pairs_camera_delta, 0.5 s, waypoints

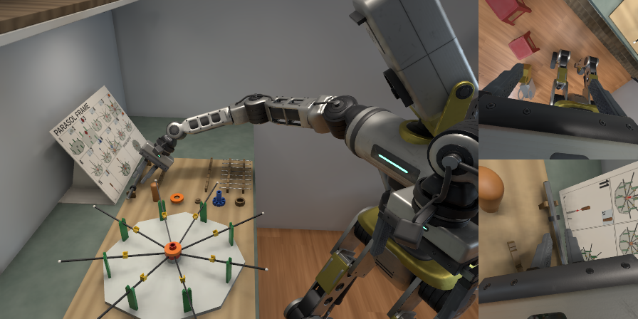R -344 62 1128, -63 77 8, -75 -58 -33, 22. L 246 169 470, -3 86 52, -43 -48 77, 110. Base. Camera 701, 3 -86 -52

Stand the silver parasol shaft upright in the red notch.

R: position x=-13 y=+18 z=+3 | L: position x=+0 y=+0 z=+0
